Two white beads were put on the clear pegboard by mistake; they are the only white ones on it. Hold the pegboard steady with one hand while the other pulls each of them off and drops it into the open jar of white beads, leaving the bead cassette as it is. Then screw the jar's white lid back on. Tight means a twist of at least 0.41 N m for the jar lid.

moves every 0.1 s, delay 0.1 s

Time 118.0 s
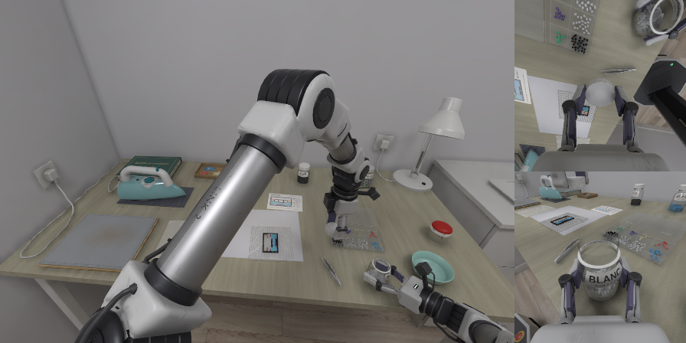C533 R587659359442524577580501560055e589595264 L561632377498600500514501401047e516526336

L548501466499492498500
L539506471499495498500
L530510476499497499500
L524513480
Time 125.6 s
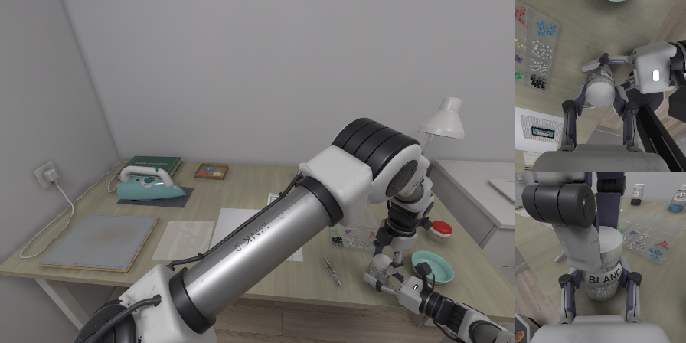C533 R587659359442524577580501560055e588595264 L589643357499600500525500403048e537540321

hold
hold
hold
hold
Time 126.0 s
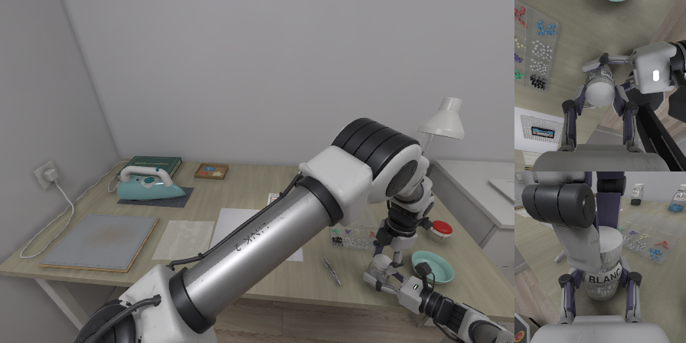C533 R587659359442524577580501560055e588595264 L589643357499600500525500403048e537540321

L499501498500508499500
L499501498500517499500
L499501498500528500500
L500502498500535500500
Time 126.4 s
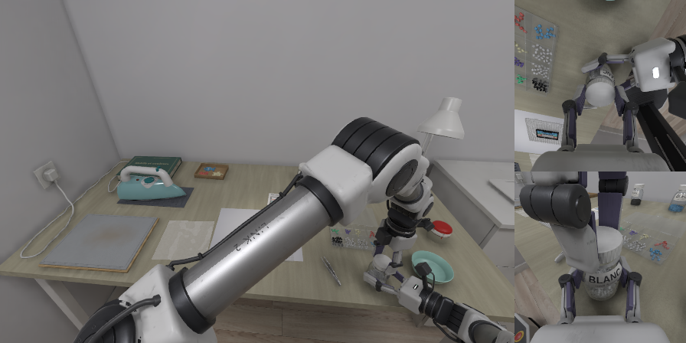C533 R587659359442524578580500560055e588594264 L589643357500600500516500401048e537540321

L500502498500544500500
L499502498500550500500
L499502498499554500500
L499502498499555500500
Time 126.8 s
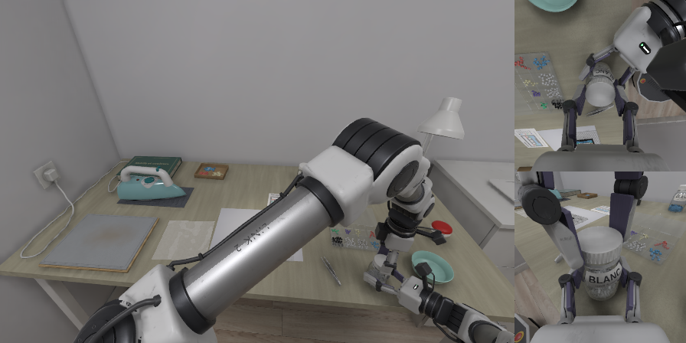C533 R587659359442524578580501560055e588595264 L589643357499600500465500406048e538540321

L499502498499555500500
L499502498500555500500
L499502498500555500500
L499502498500555500500
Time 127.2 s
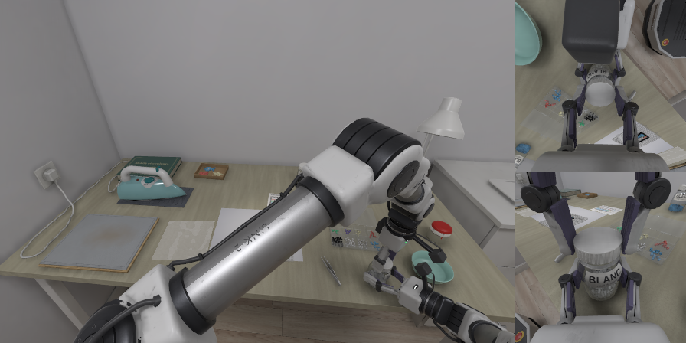C533 R587659359442524578580501560055e588595264 L589643357499600501413500451048e538540321

L499502498499554500500
L499502499499554500500
L498502499499554500500
L498501499500554500500
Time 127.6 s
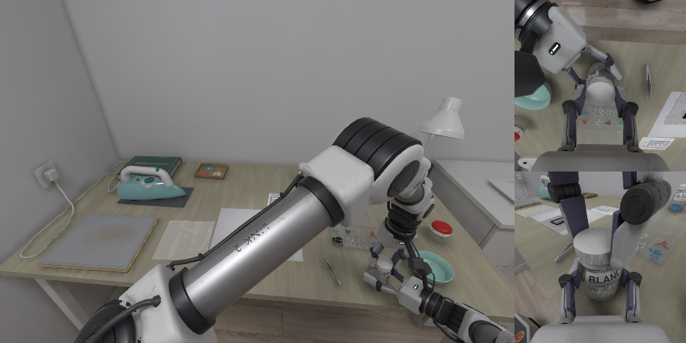C533 R587659359442524578580501560055e588595264 L589643357499600501402499518048e538540321

L498501498500554500500
L499501499500555500500
L499501499500555500500
L499501499500555500500
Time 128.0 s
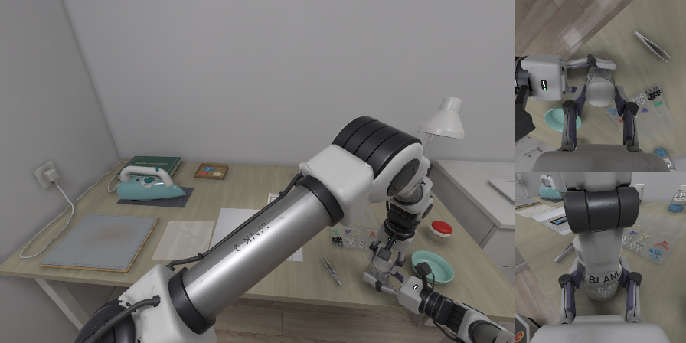C533 R587659359442524578580501560055e588595264 L588644357500600501436499577048e537539321

L499501499500555500500
L499501499500555500500
L499501499500555500500
L499501499500554500500
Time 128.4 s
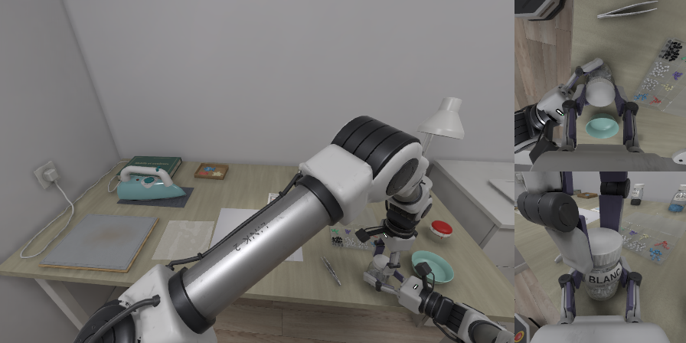C533 R587659359442524578580501560055e588595264 L588644357501600501501499600048e537539321

L499501499500551500500
L500501499500548500500
L500501499500545500500
L500501499500541500500
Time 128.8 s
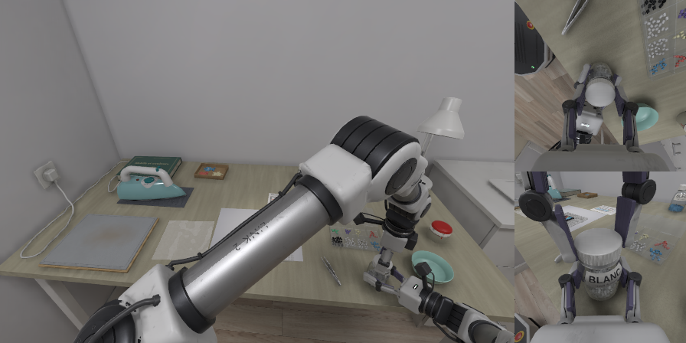C533 R587659359442524578580501560055e588594264 L588644357501600500562499579048e537540321

L499501499500535500500
L499501498500531500500
L499501498500527500500
L499501498500526500500
